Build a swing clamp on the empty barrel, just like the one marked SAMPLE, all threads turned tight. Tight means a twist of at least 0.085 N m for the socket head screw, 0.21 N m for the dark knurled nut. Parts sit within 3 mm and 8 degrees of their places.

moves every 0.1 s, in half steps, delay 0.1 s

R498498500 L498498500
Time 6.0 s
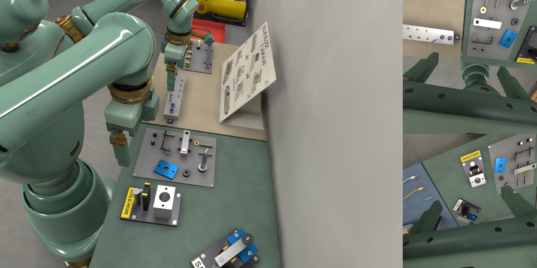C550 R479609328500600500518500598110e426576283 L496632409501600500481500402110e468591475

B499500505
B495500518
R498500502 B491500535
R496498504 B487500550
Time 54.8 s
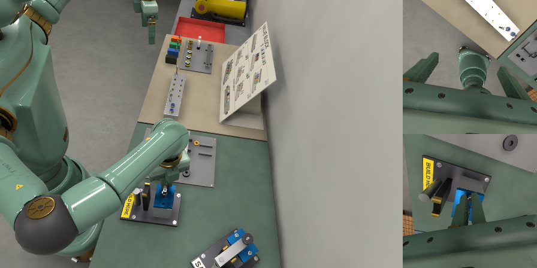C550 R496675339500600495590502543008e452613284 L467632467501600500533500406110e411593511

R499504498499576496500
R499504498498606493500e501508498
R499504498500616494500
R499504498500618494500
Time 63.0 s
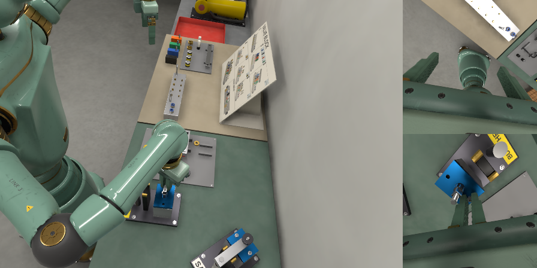C550 R496676338500600494418503557008e453628283 L467632467501600500533500406110e411593511

hold
R500500500500500500510
R500500500500500500509
hold
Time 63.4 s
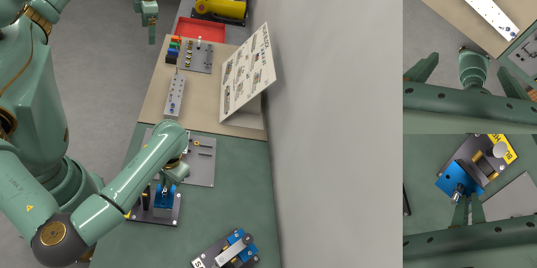C550 R496676338500600494418503557009e453629283 L467632467501600500533500406110e411593511

hold
R498496501499478502500
R498492506501434504500
R500490508500400506500
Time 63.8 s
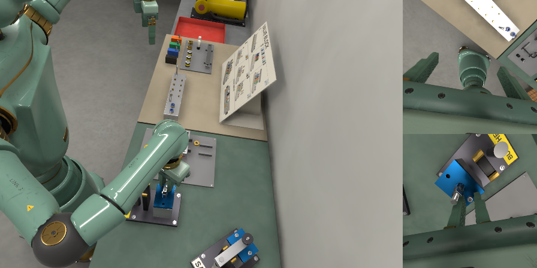C550 R496676338500600494415503552017e453628284 L467632466501600500533500406110e411593511

R500490508500388506500
R499494504500386506500
R499496502502386507500
R498498499502386507500
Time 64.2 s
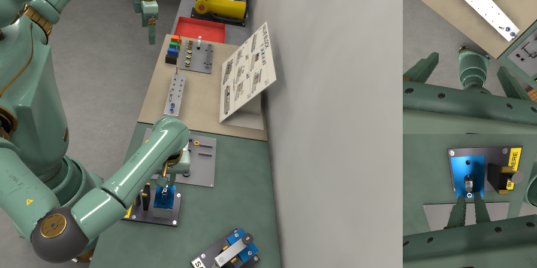C550 R496675340500600494403499478017e454624284 L467632467501600500533500406110e411593511

R498500499500386506500
R498500499500386506500
R500498500500386508500
R500498500500386506500
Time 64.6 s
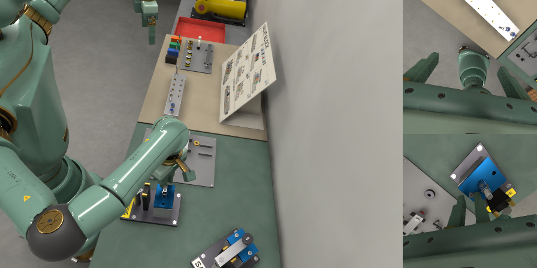C550 R496675340500600494451495413017e454621284 L467632466501600500533500406110e411593511

R500498500500386506500
R498498499502386507500
R498498499502388507500
R498500499500386506500
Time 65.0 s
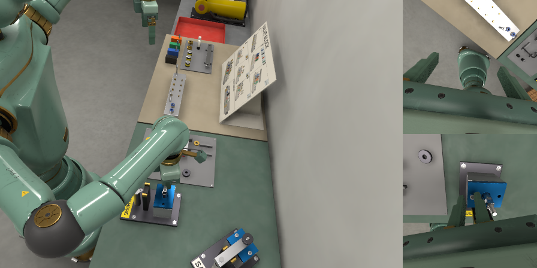C550 R496675340500600494532494406017e453617285 L467632467501600500533500406110e411593511

R500500500500386506500
R500500500500386508500
R499500498500386508500
R497502495500386506500
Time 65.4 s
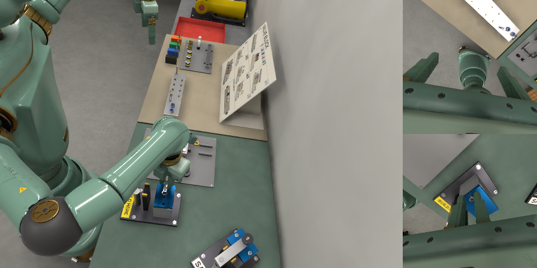C550 R496675340500600494592498460017e453615285 L467632467501600500533500406110e411593511

R498508493502386507500
R498508493500408506483
R499504496501450504500
hold
